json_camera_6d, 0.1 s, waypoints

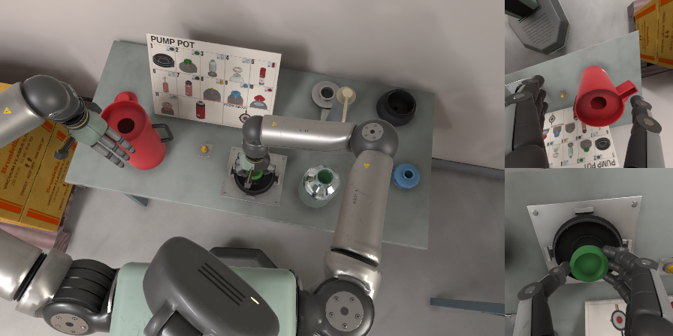R 7 4 1211, -1 29 96, -98 -18 4, 54, tips 0 -36 145, 23 28 146, 0 36 147, -23 28 146. L -388 -68 958, 0 29 96, -85 -51 15, 126, tips 0 76 145, 23 -74 147, 0 -74 147, -23 -74 147. Base. Camera 1225, 0 -30 -95
{"right": {"position": [0.007, 0.004, 1.211], "rotation": [-0.184, 0.939, -0.291, -0.983, -0.179, 0.045], "gripper": 0.054, "thumb": [0.000, -0.036, 0.145], "index": [0.023, 0.028, 0.146], "middle": [0.000, 0.036, 0.147], "ring": [-0.023, 0.028, 0.146]}, "left": {"position": [-0.388, -0.068, 0.958], "rotation": [-0.534, 0.810, -0.243, -0.845, -0.512, 0.152], "gripper": 0.126, "thumb": [0.000, 0.076, 0.145], "index": [0.023, -0.074, 0.147], "middle": [0.000, -0.074, 0.147], "ring": [-0.023, -0.074, 0.147]}, "base": [0.000, 0.000, 0.000]}

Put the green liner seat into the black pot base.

{"right": {"position": [0.008, 0.008, 1.220], "rotation": [-0.184, 0.936, -0.300, -0.983, -0.178, 0.048], "gripper": 0.040, "thumb": [0.000, -0.019, 0.142], "index": [0.023, 0.021, 0.145], "middle": [0.000, 0.023, 0.145], "ring": [-0.023, 0.021, 0.145]}, "left": {"position": [-0.388, -0.068, 0.958], "rotation": [-0.534, 0.810, -0.243, -0.845, -0.512, 0.151], "gripper": 0.126, "thumb": [0.000, 0.076, 0.145], "index": [0.023, -0.074, 0.147], "middle": [0.000, -0.074, 0.147], "ring": [-0.023, -0.074, 0.147]}, "base": [0.000, 0.000, 0.000]}
